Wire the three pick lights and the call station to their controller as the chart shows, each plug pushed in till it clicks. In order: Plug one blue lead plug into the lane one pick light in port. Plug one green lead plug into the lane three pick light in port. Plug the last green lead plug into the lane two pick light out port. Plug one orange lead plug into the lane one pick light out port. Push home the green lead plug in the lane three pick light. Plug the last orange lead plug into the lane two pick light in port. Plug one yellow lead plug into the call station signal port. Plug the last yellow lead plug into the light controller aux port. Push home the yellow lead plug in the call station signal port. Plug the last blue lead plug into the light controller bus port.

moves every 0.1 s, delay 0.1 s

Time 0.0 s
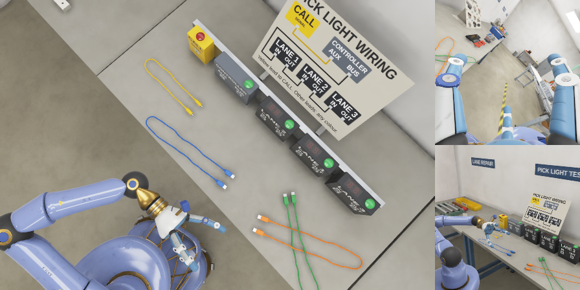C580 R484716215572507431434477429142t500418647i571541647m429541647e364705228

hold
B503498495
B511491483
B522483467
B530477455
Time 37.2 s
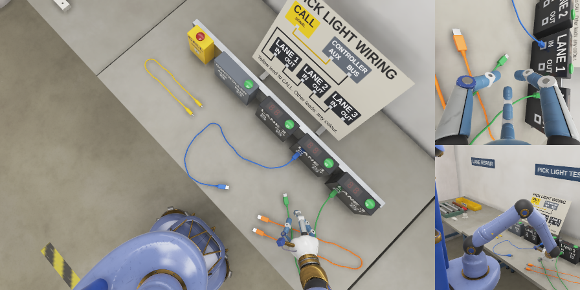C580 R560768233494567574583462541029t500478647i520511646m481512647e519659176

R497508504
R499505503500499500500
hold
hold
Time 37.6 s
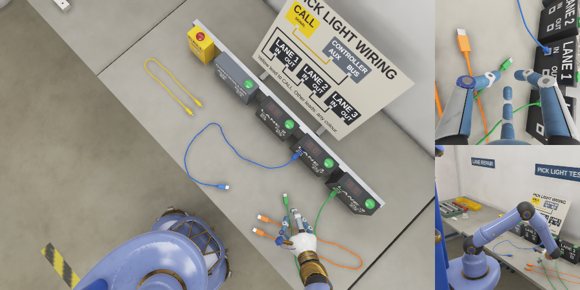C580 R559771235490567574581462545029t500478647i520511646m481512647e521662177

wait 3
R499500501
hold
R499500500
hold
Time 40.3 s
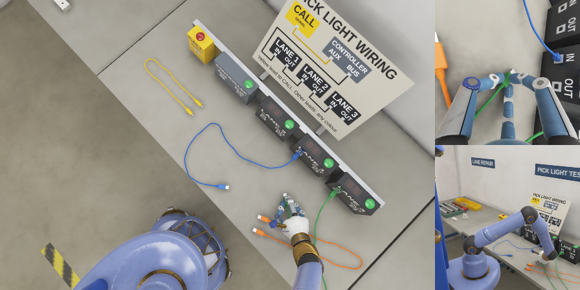C580 R556782247489567574581463546010t500486646i508505643m489510646e526670183

R500497500t500509495m511487492
R499491500m511486492
R498484503500502500500t500510495i498499499
R497478508500507500500e488480497
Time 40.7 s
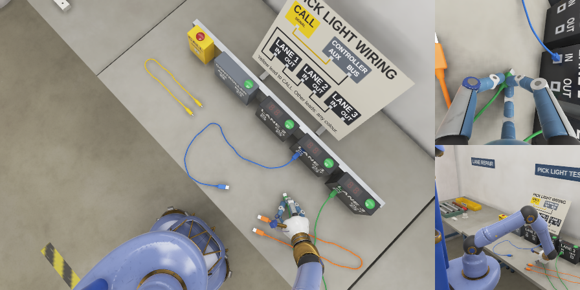C580 R556780247489567574581463545007t500486645i505503641m489510646e525668183

R494476514500512500500
R490476521501515500500i498500499m511485491
R487479527501517500500
R485483531501517500500
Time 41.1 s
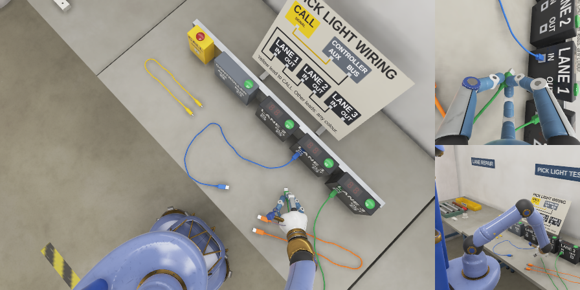C580 R554770253501566575587462532007t500486645i505503641m489510646e519659182

R483488532500517500500m510484492
R481493532500517500500t500512494i497499499m512483490
R480496533500518500500i498499499m511483490
R480498533501518499500t500513493i497498498m513482489
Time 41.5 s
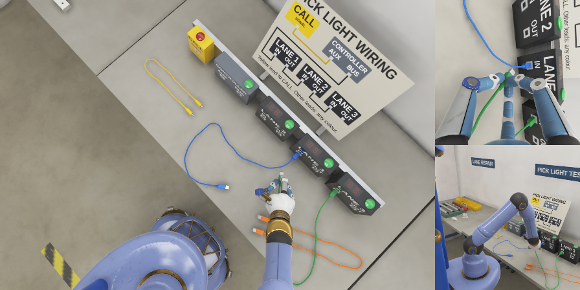C580 R547765266519566573592463509007t500486646i504503641m488509646e512652189

R480500532501518499500t500515492i496497497m515481487
R481502533500519499500t500516491i495497497m516481486
R484504533500518498500i496498498m516480486
R488506535500518498500
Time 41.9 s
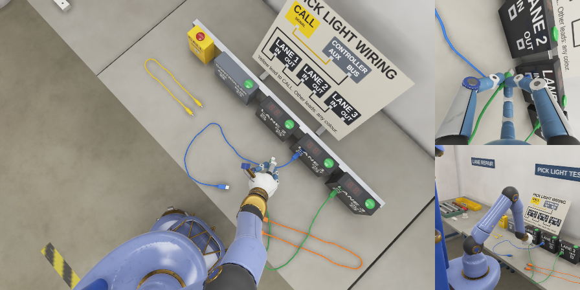C580 R539765280538565566592463485006t500486645i503502640m488509646e500650210

R494508532500517498500
R500508526501514499500t500515492i498499499m515480486
R505506518501510499500
R506504512
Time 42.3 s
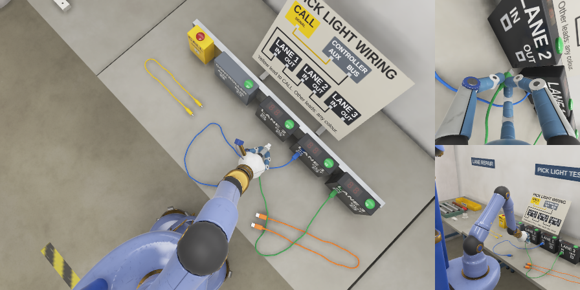C580 R536769292552565556585462464005t500486645i503502640m488509646e488654227

R505502507500502499500i499500500m515479486
R504500504t500513493i502502502m513480488
Rt499511495i505504504m510484491
Ri505503503
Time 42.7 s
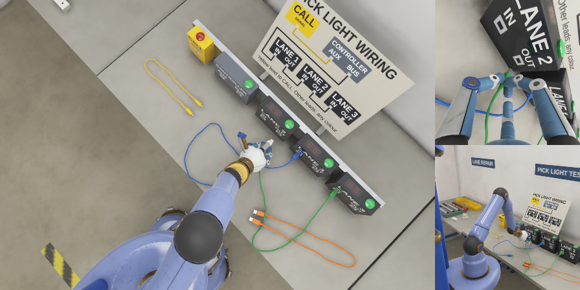C580 R538770296555564553583462460006t500486645i503502640m488508646e487657231

Rt500507497i502501501m507490495
Rt500508496m507491495
Ri500499499
R500500500
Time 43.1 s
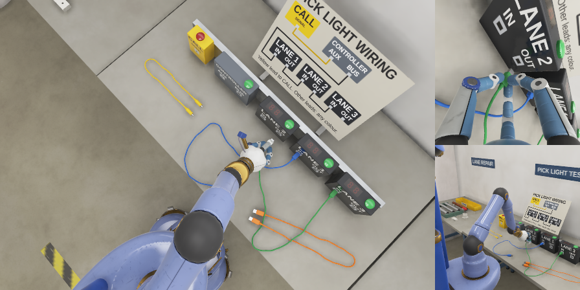C580 R538770296555564553583462460010t500485646i507505643m488509646e486657231

hold
hold
R502501504502502499500
R504502508504504499500
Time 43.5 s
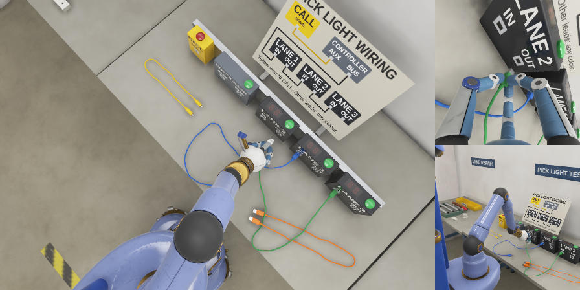C580 R538770296555564553583462460009t500485646i507504642m488509646e487657231

R505502509504504499500
R506501507503503499500
R506500506502502499500
R506499506
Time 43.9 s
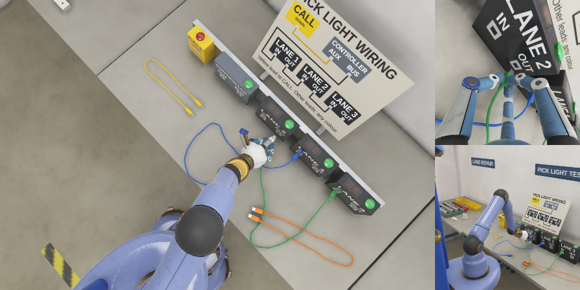C580 R540771299559561553580463454009t500485646i507504642m488509646e487660233

R506499506
R505500504
R505500504
R505500504
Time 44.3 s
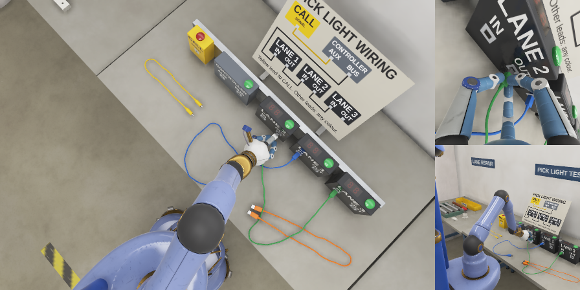C580 R543771302560560553580463453009t500485646i507504642m488509646e487661234

hold
Rt500509496i499499499m508488494
Rt500511495i497498498m510487493
Rt500512494i495497497m511485491
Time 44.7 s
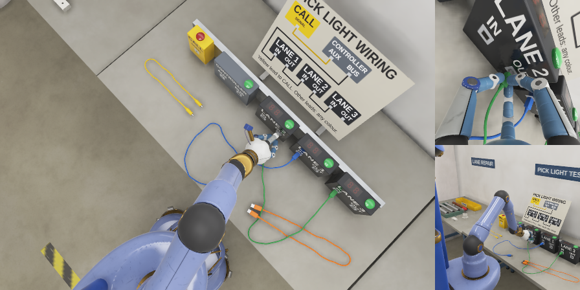C580 R543771303559560553580463453009t500485646i507503642m488509646e488662235

Rt500515492i492496495m515483488
R502499502t500516492i492496495m516481487
R503499503t500516491m517481486
R505500504
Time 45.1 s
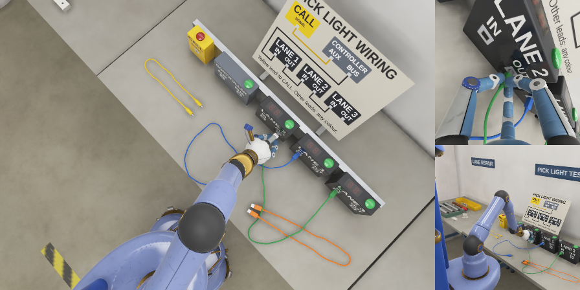C580 R544771303559560553580463453005t500486645i503501640m488509646e488662235

R505500505i495497496
R506500505
R507500506
R508500507t500518490i495497497m519481485
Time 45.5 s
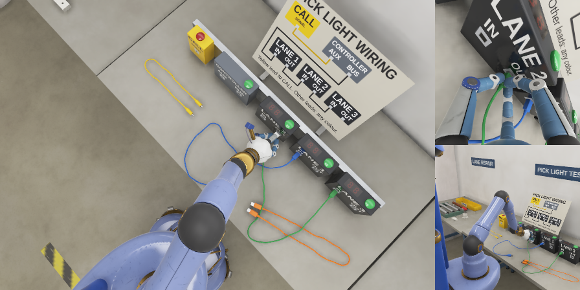C580 R545771304559560553580463453005t500486645i502501639m487508646e488663235

R508500507i494497496m520481484
hold
Ri493496495m524486484
hold
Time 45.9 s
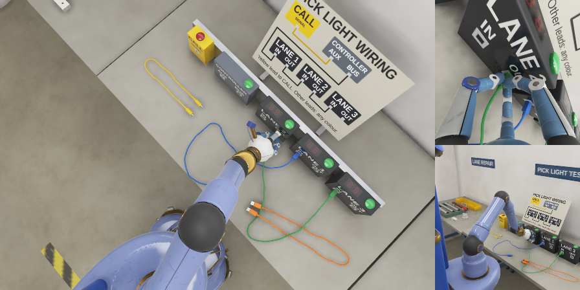C580 R546771305559561553580463453004t500486645i501500638m487507646e488663235

hold
R501501501
R498501498i495496497m522483484
R498501497
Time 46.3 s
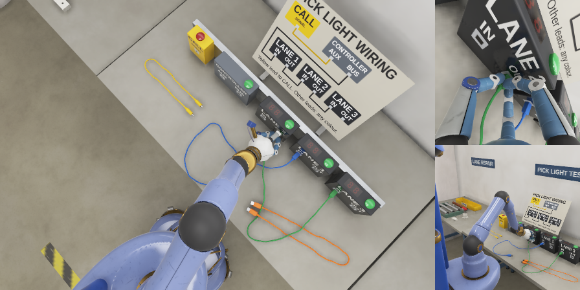C580 R546770305559560553580463453003t500486645i500500637m489509646e488663235

hold
R499500498t500517491m520482484
Ri494496496m519482485
hold
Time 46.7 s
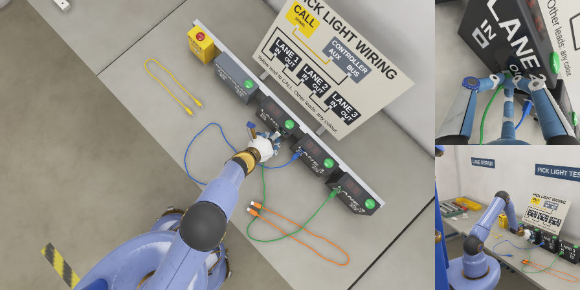C580 R546771305560560554580463453003t500486645i501500638m489510646e488663235

Rt500516492i495497497m517482486
hold
Rt500515492i496498497m516482487
Rt500511494i497498498m512486491
R499500499t500504498i499499499m504495497
R500500500t500499500i501500500m499500500
R498497497t500499500i501501500m499500500
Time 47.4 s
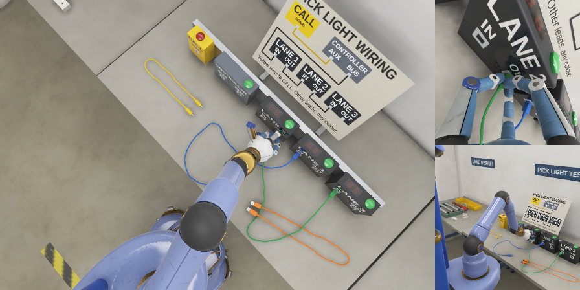C580 R545771305560560554580463453004t500485646i501500638m489510646e488663235

R494493494t500498500i502501501m499500500
R490487488500499500500t500498500i503502501m498501500
R488483481500496500500t500497499i504502500m497502499
R490485477499490500500t500497500i508505504m496501500
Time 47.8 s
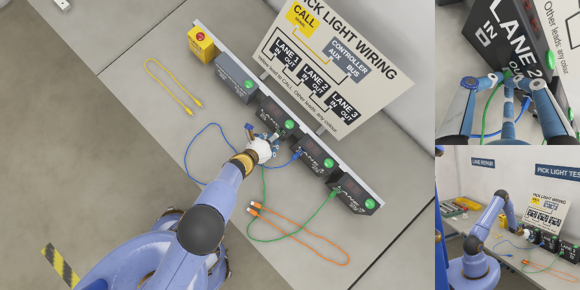C580 R543768302559560554580463453009t500483646i502501639m487511647e487659233

R493490476499484501500i511506506m496500500
R495493476499481501500t500498501i511506506
R497494475499480501500t500498501i509505504m497500500
R497496473499479501500
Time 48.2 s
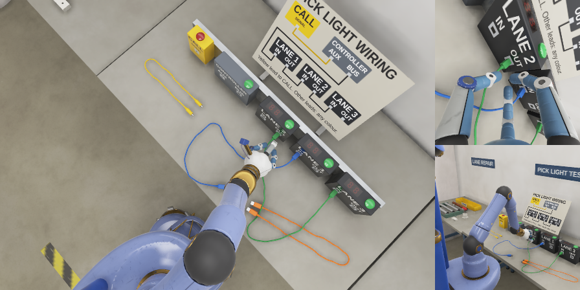C580 R540763293550561562587462467020t500480646i511506643m483511646e493652220

R499498473499479501500t500499500i504502501e527497457
R500498474500479501500e526500457
R501499474500479501500
R502500473499479501500
